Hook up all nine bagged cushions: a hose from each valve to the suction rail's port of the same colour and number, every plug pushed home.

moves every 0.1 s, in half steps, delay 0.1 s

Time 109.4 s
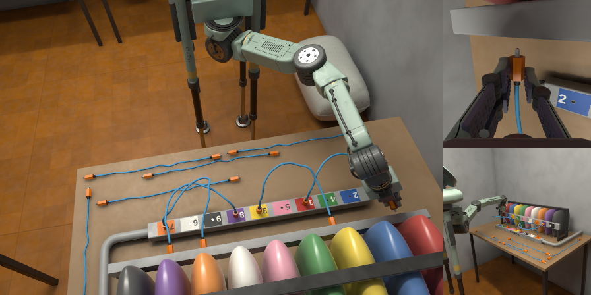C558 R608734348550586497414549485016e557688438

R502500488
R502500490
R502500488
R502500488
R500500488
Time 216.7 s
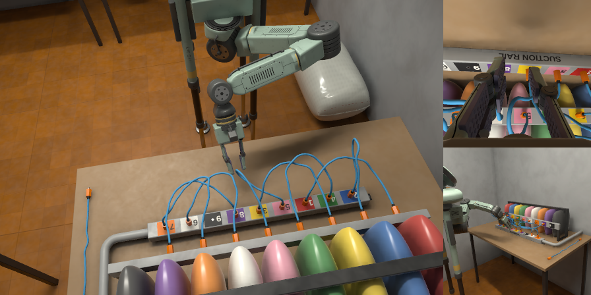C558 R493740384516584448597498526029e566683452

R376504491535502509500
R380500489531502509500
R378500489529502509500e403500408
R378500489529502507500e398502417
R378498489525502508500e396508427
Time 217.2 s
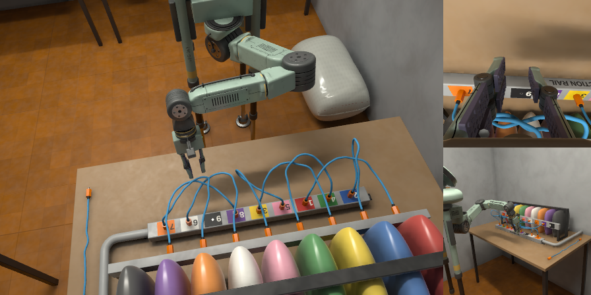C558 R460740381509596475597497524029e540684424

R380500489523502508500e396514437
R378500489521502507500e393516445
R380500489519502507500e392516455
R382500490517500507500e391500469
R380500489515500506500e386500476
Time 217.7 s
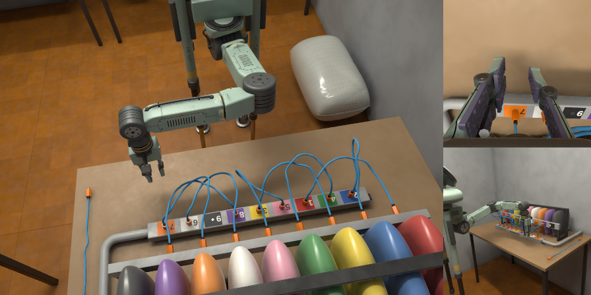C558 R427740378503600496597498522029e511687411

R381498487511502506500e383508482
R381498487512502504500e378518489
R381498487510502504500e375518499
R377500487507500505500e369516510
R381502485505500505500e367514524
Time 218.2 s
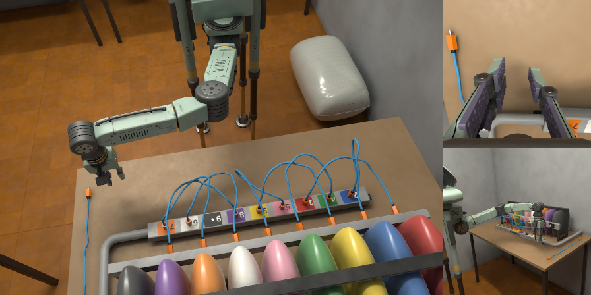C558 R395740376500600508598499521029e476690409

R385510486504502503500
R395536488
R415564489500500502500
R451568490
R479558493
